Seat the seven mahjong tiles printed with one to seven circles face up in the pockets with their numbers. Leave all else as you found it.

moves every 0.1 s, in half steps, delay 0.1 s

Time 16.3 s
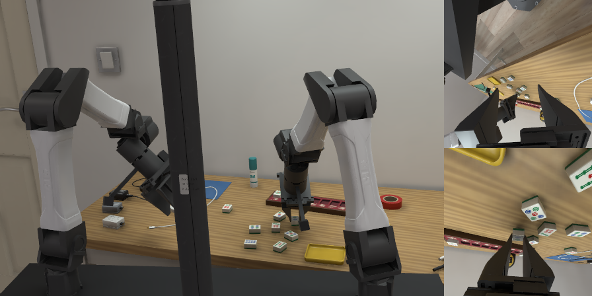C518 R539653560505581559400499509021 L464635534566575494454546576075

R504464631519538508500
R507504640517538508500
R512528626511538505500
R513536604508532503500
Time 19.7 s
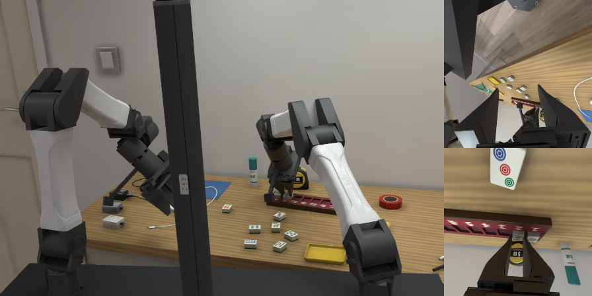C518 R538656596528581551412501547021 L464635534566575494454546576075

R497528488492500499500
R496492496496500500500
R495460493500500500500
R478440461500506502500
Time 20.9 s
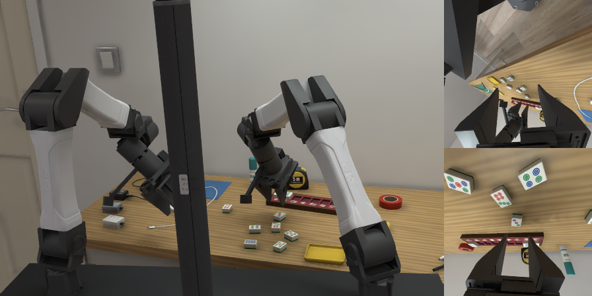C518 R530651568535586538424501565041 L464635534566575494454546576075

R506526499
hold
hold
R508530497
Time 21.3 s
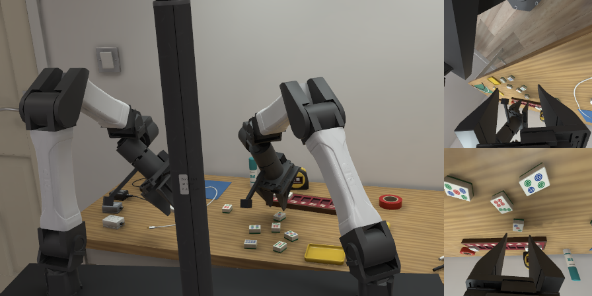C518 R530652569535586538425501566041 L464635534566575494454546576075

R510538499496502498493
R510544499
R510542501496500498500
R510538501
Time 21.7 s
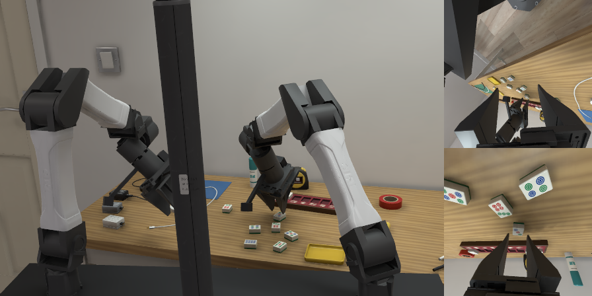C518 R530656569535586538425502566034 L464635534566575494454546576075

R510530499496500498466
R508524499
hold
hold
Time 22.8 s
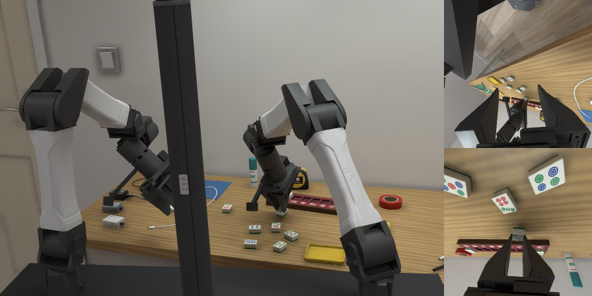C518 R534651575531584544420498560021 L464635534566575494454546576075

R560486615530474505500
R550510596524478503500
R534538556512484501500
R522554523
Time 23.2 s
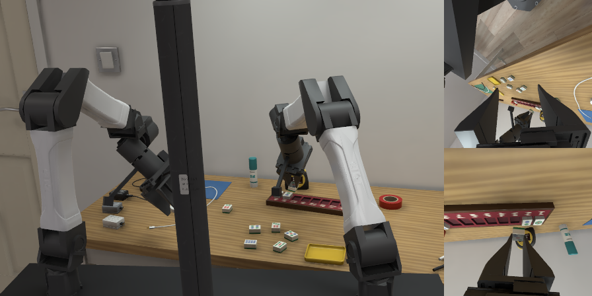C518 R544647594520575563412486545021 L464635534566575494454546576075

R512546503498496500500
hold
hold
hold
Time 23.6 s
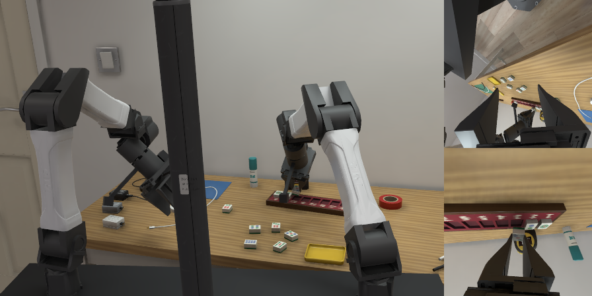C518 R546651596519574564411485543021 L464635534566575494454546576075

R500506496500498502500
R495500493502496502500
R498520484496498502500
R502532480492502501500
R499514494498502504500
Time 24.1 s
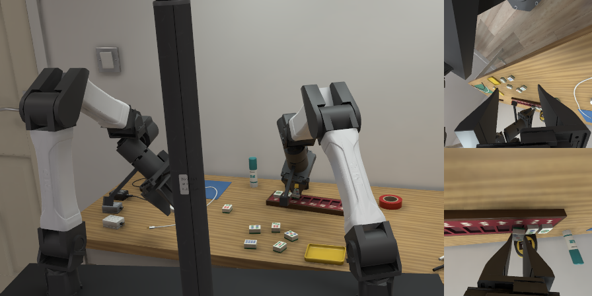C518 R545655593518576562411486542021 L464635534566575494454546576075

R498504500502500504500
R494504497
R497508494498500502500
R499514490492500497500
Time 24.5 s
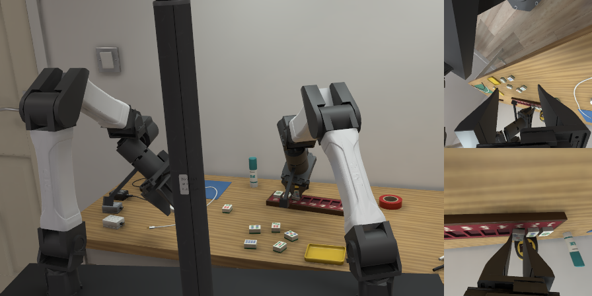C518 R545655593517576563411485543021 L464635534566575494454546576075

R503522488485500492500
R501526490475500489500
R497528492469502489500
R497532492467502488500
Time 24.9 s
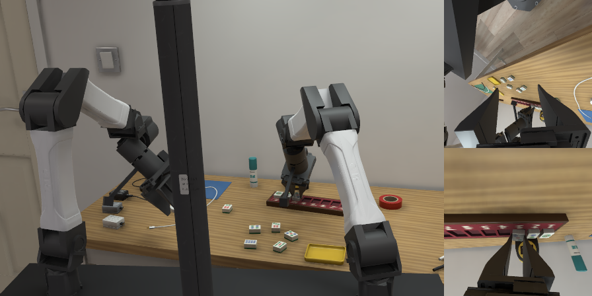C518 R545656593520580556411492544021 L464635534566575494454546576075

R497534490471500491500
R497534488479500494500
R497532488
R497532488
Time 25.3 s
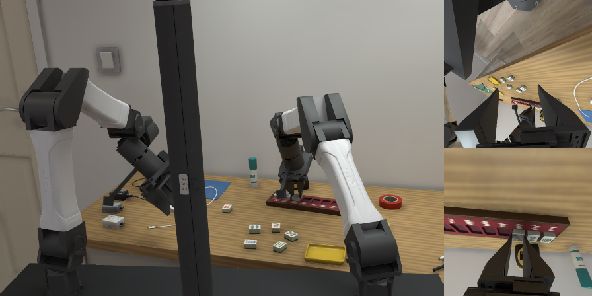C518 R545656593524586546411502545021 L464635534566575494454546576075

hold
R497532488492500499510
R497532488492500499504
R495528487
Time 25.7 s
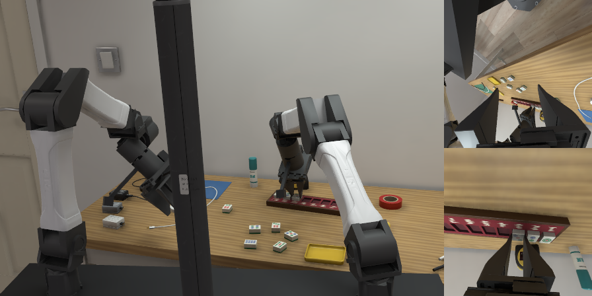C518 R545656593525586545411502545031 L464635534566575494454546576075

R497496494496500500500
R496464496500498500500
R480448478502486502500
R467438456502470502516
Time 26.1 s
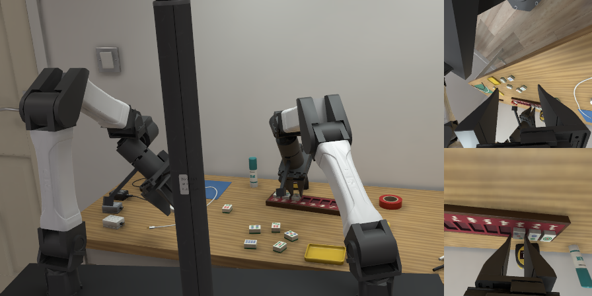C518 R545654593524586545410502544025 L464635534566575494454546576075

R459434449504454502500
R458438463508442503500
R460456465506436503500
R458472461504434500500
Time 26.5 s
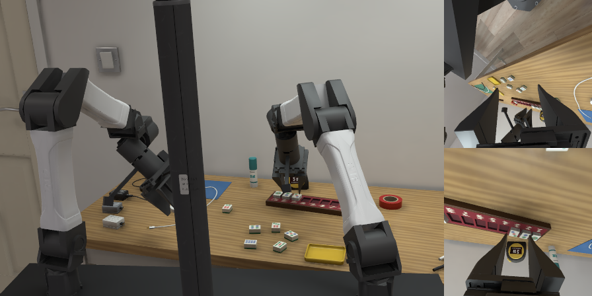C518 R538646584508586550401501515041 L464635534566575494454546576075

R459484455500434500500
R457488455500434500500
R455486455500434502500
R454484457502436502500
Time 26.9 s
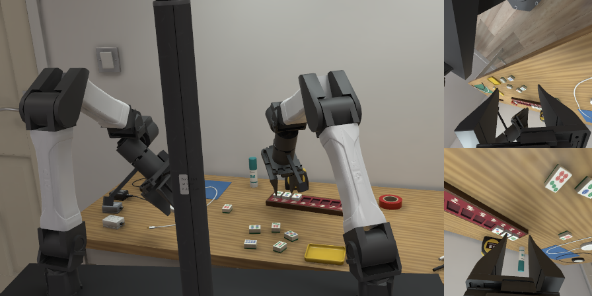C518 R531646575487587547404501472041 L464635534566575494454546576075

R457484455502434502500
R459486451500436502500
R460488447498434502500
R460492445498434502500
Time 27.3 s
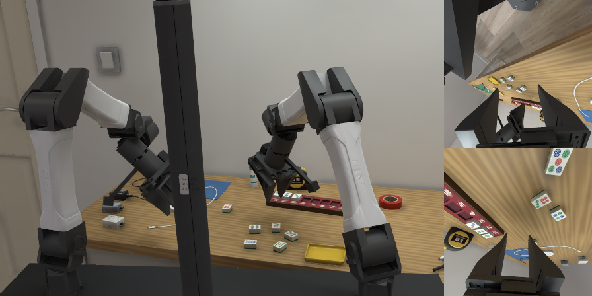C518 R524645566469588536424500435041 L464635534566575494454546576075

R460496445498434502500
R462500445498436502500
R463510450496438502500
R465520456496442502500
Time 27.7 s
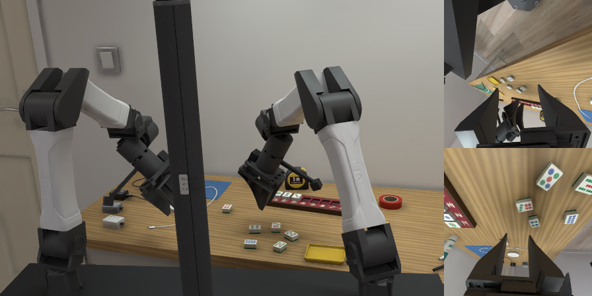C518 R517647557456588518458498409041 L464635534566575494454546576075

R469528468496450502500
R476534483496458502500
R485534492496470502500
R491528493496482500500
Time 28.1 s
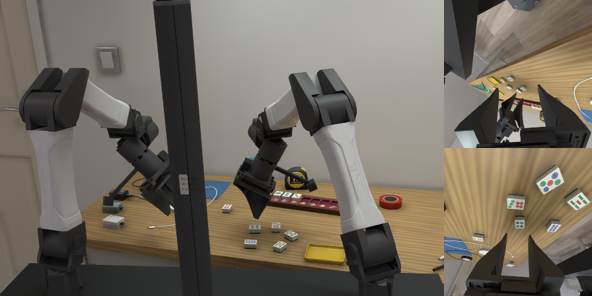C518 R513651553452588503488497401041 L464635534566575494454546576075

R492516495496490500500
hold
hold
hold
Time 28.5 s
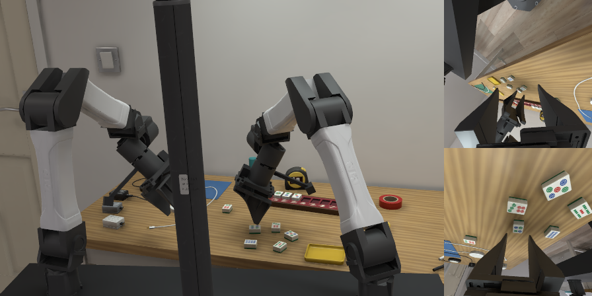C518 R513653553453588500493497400041 L464635534566575494454546576075

R493520493496498502500
R493534491496500500493
R491540493496500500500
R491540491
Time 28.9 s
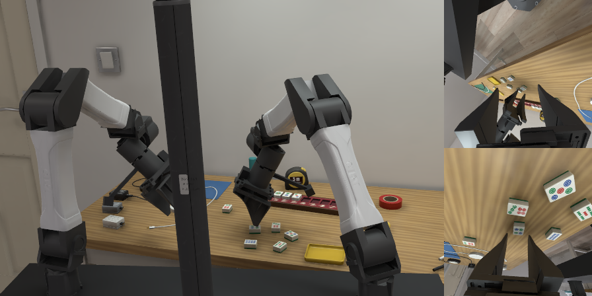C518 R512655553453588500493496400034 L464635534566575494454546576075

R493536491
R495530489496500500466
R497524492
hold
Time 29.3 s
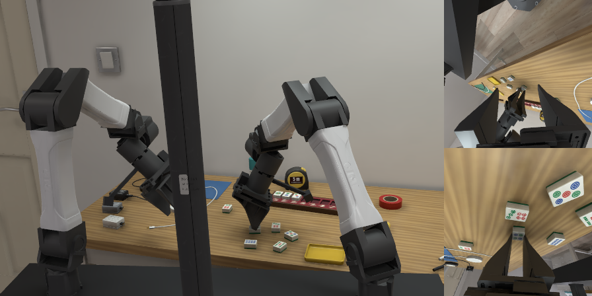C518 R511658553452588500493496400021 L464635534566575494454546576075

hold
R497516492
R498496496498502500500
R502474500500506500500
R507448509504522502500
R514426522508542503500
R530424540511558505500
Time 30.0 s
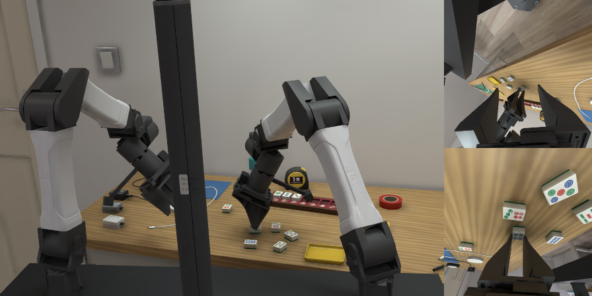C518 R512655553453588503484495401021 L464635534566575494454546576075

R547438551511568507500
R558460557509570509500
R560476555507570509500
R559486553507568509500
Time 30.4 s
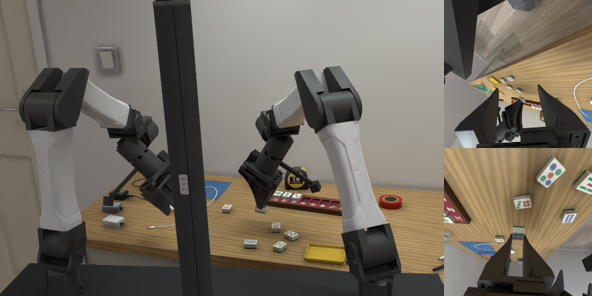C518 R520646562455585528444498417021 L464635534566575494454546576075

R559490553507570509500
R560492557507570509500
R562492561507570507500
R561498563505568507500
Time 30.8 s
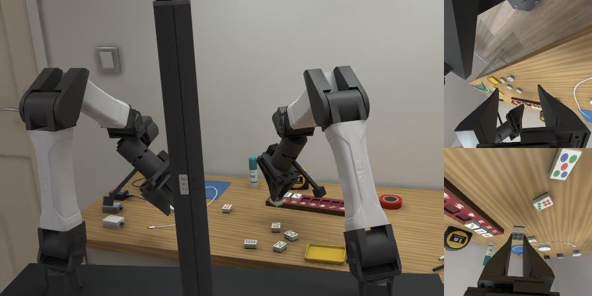C518 R531646572468582547413495450021 L464635534566575494454546576075

R559506565505570509500
R559510567505570509500
R560510561505568507500
R558510559505566507500
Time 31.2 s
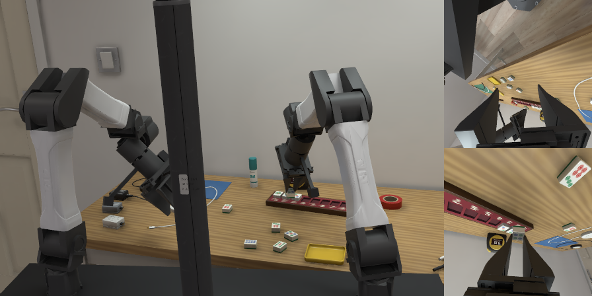C518 R542646582489580559401491494021 L464635534566575494454546576075

R554514554505564507500
R547520545503558506500
R537526532502548504500
R524526523502534502500
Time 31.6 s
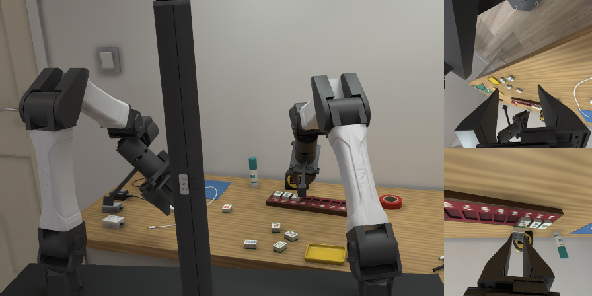C518 R550648591510578561406486532021 L464635534566575494454546576075

R514524518502522502500
R513518513
hold
hold
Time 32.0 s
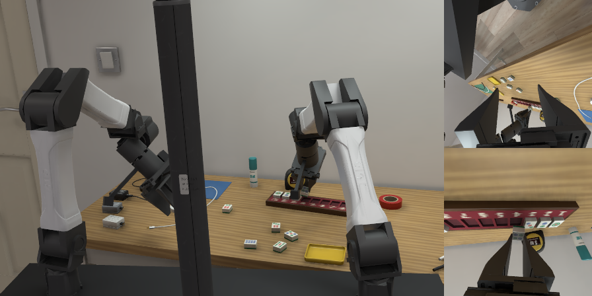C518 R552651593516578560411485543021 L464635534566575494454546576075

hold
R502498500502500500500
R499498494500496500500
R500520484494498501500
R502534478490500501500
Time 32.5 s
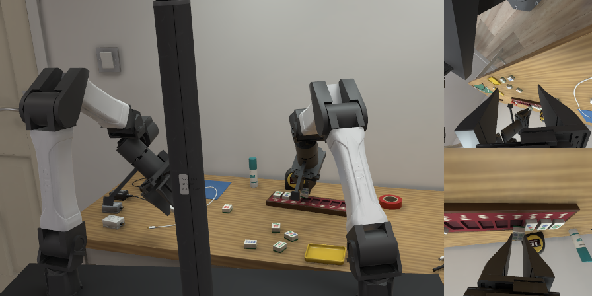C518 R551653591514579559410485542021 L464635534566575494454546576075

R502526486494502501500
R499516494498502502500
R503518492
R503522488494502501500
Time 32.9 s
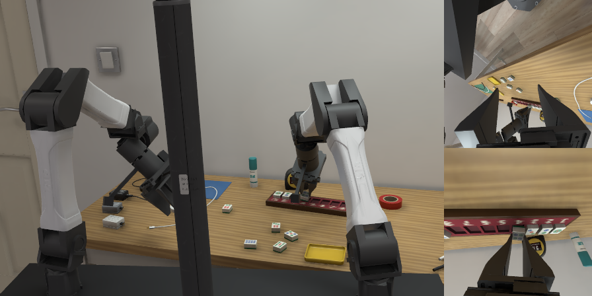C518 R552654590515580558411486543021 L464635534566575494454546576075

R501522490490500497500
R503524490485500494500
R503528490477502493500
R499528490471502491500
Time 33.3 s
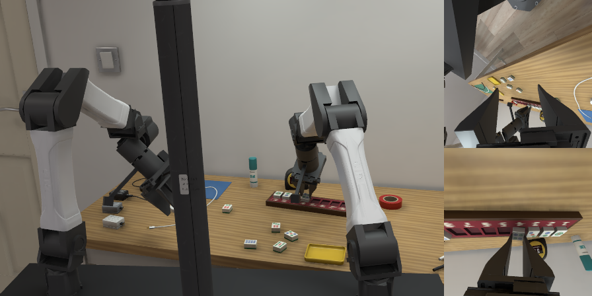C518 R551655590516583553410490543021 L464635534566575494454546576075

R497528490469502491500
R495530487469502491500
R495530487
R498530486486500496500
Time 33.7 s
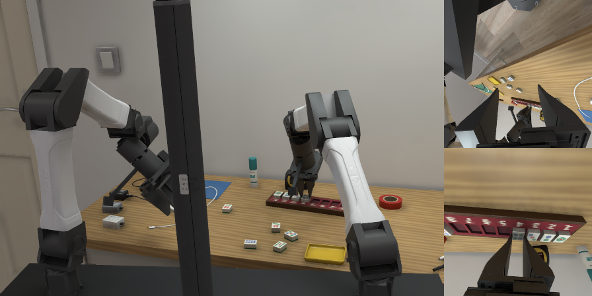C518 R551656591521589541411500545021 L464635534566575494454546576075

hold
hold
R496530485490500499510
R496530485490500499504
R497510490494500499500
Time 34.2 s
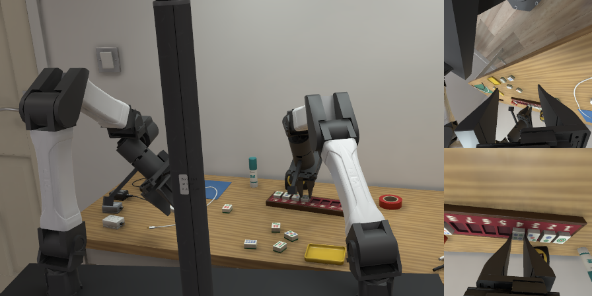C518 R551656590521589540410501545026 L464635534566575494454546576075

R498472500500500500500
R487446489502494500500
R466432462506482503500
R457432431506464503516
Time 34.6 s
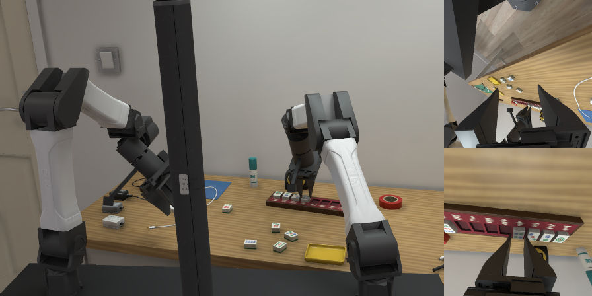C518 R549652587519590540409501541025 L464635534566575494454546576075

R455440413504448502500
R460456409504440502500
R465476402502438502500
R467490394498436502500
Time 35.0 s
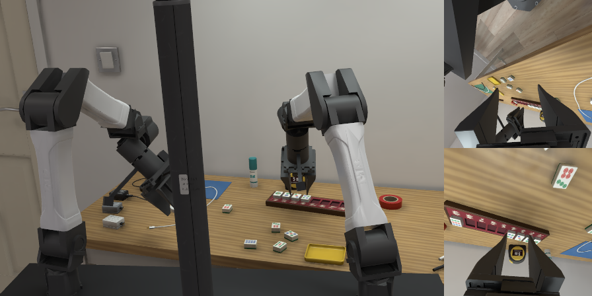C518 R542645569502589545400500506041 L464635534566575494454546576075

R467496394496436502500
R467498400498436502500
R468500404500438502500
R471506418502446502500
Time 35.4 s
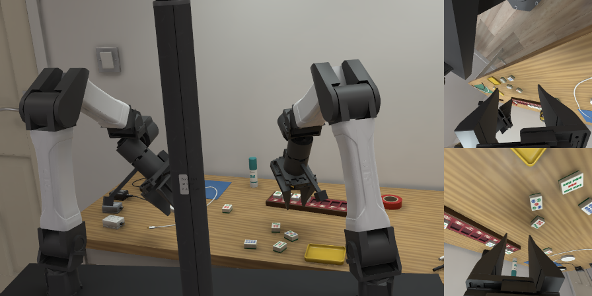C518 R537646549484591538407498464041 L464635534566575494454546576075

R475516439502454502500
R480528462500466502500
R490538479496478502500
R495534491496486500500
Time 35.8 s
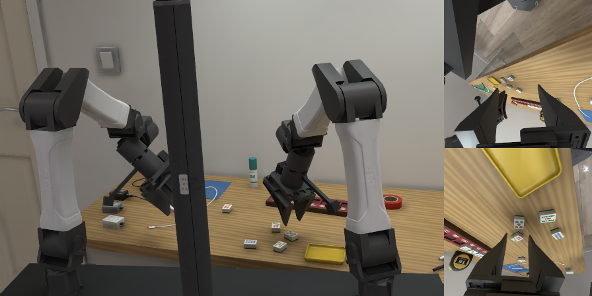C518 R534651540475591532417497444041 L464635534566575494454546576075

R494528495
hold
R497516492
hold
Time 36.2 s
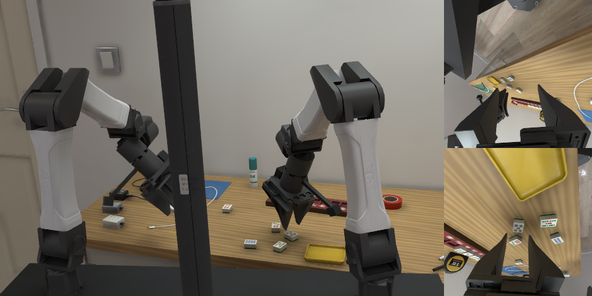C518 R534653541475592532418498442041 L464635534566575494454546576075

R497518494
R494526495498498502500
R494534497498500502493
R494538497
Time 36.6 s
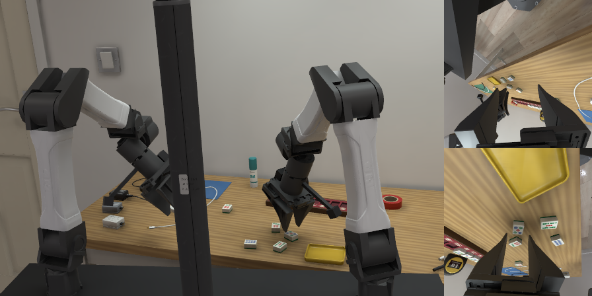C518 R534655541475592531418497443035 L464635534566575494454546576075

R494536497
R494530495
R494522495498500500466
hold
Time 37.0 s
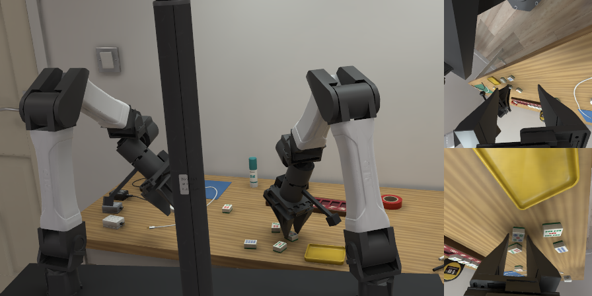C518 R534659541475592532418498443021 L464635534566575494454546576075

hold
R497514494496500502500
R496500496498500500500
R500476502500502500500
R508446517504514502500
R521412545511534505500
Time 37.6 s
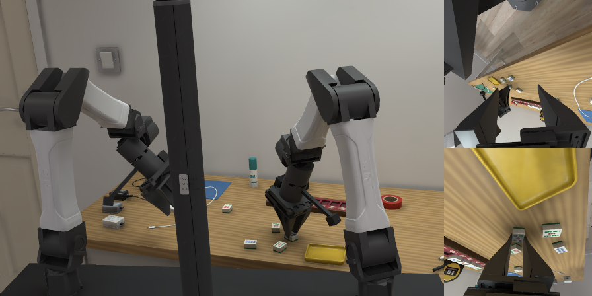C518 R534657541476592531417497445021 L464635534566575494454546576075

R536410578517554508500
R553442604515566508500
R561474617513570508500
R565498620511570509500
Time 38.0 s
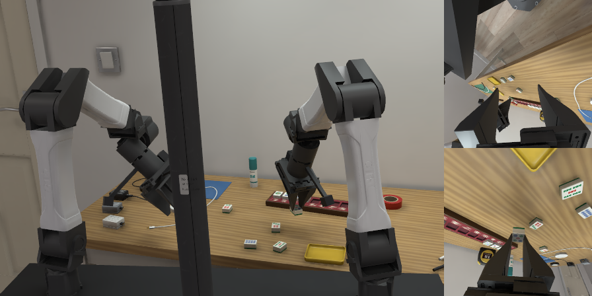C518 R542645558487587547402495481021 L464635534566575494454546576075

R568510616511568509500
R568516614509568509500
R563518608509564507500
R554522593509556507500
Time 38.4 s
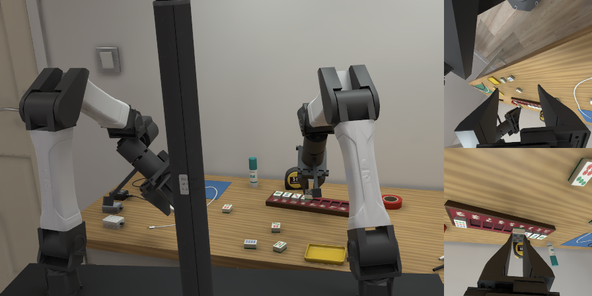C518 R554647580504583555403489524021 L464635534566575494454546576075

R541526567508542505500
R525530543506528503500
R515526526504516502500
hold
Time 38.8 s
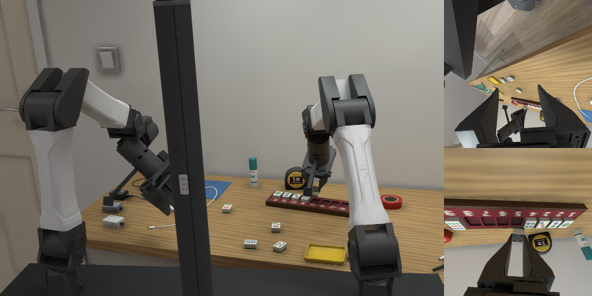C518 R558651588512582556410485541021 L464635534566575494454546576075

hold
hold
R502514500500502502500
R497526492498500504500
R498536484494500503500
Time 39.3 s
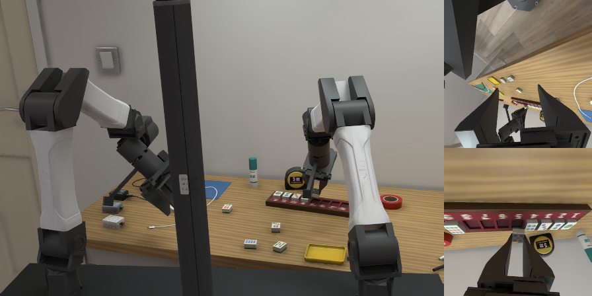C518 R558652588511582556410484541021 L464635534566575494454546576075

R500540478490502503500
R500532486494502503500
hold
R501528490496502502500
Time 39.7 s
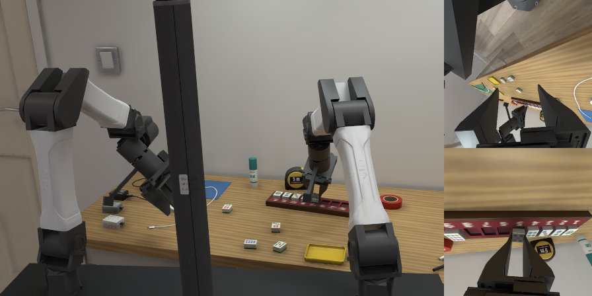C518 R558655587511583555410484542021 L464635534566575494454546576075

R501530488492502499500
R503526488488500497500
R501522488483500494500
R499520490477502491500
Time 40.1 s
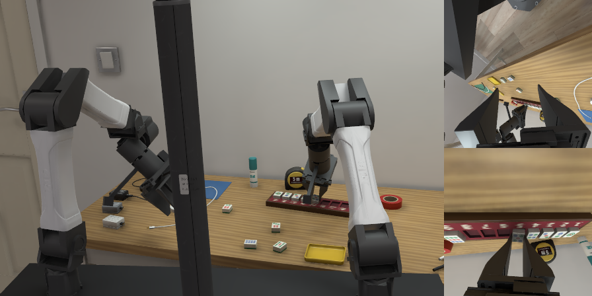C518 R557656587512584552410487542021 L464635534566575494454546576075

R499522488471502491500
R497526490469502491500
R497528490469502491500
R497526488
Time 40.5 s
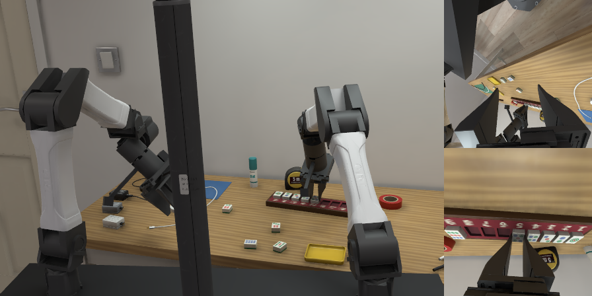C518 R557656587517591539410498544021 L464635534566575494454546576075

R497526488486500496500
hold
hold
R497526488492502499510
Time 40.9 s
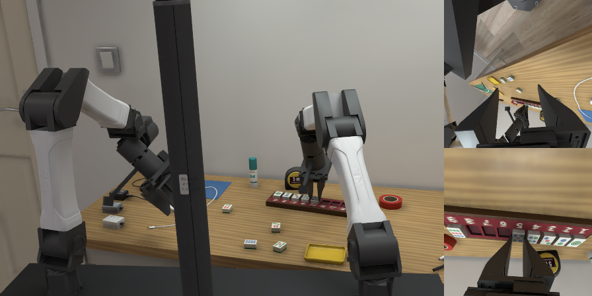C518 R557656587518591536410500544021 L464635534566575494454546576075

R497526488492500499503
R497520490
R496492496496500500500
R494460495500500500500
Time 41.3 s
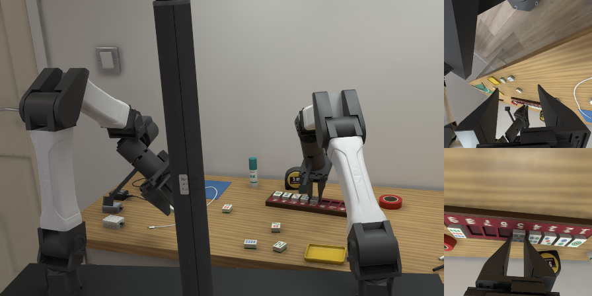C518 R557656587518592536410500544024 L464635534566575494454546576075

R475442471506498499500
R451430448513498495517
R412430456517496494500
R380442491523494494500
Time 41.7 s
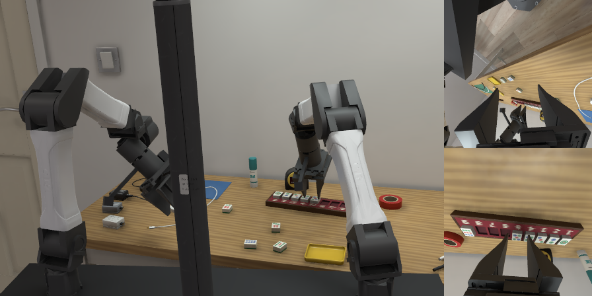C518 R549648579519590539409501542041 L464635534566575494454546576075

R366474511521494494500
R368500512515496494500
R368506514515496492500
R368510512513494491500
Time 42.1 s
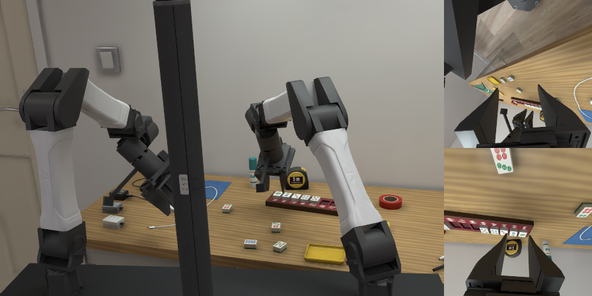C518 R523644582520583551408499538041 L464635534566575494454546576075

R369518506511494491500
R375526506509494491500
R399538507509494491500
R424546510507494493500
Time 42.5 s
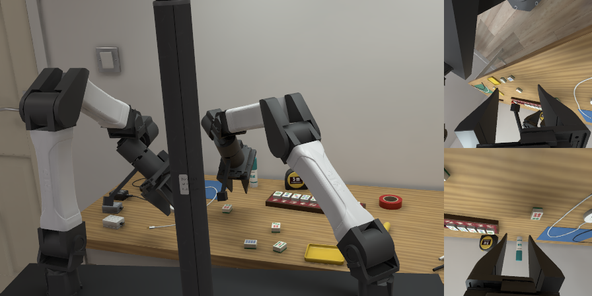C518 R499646584521577560406500534041 L464635534566575494454546576075

R459552508503496492500
R487550509
R502536504
R500522504
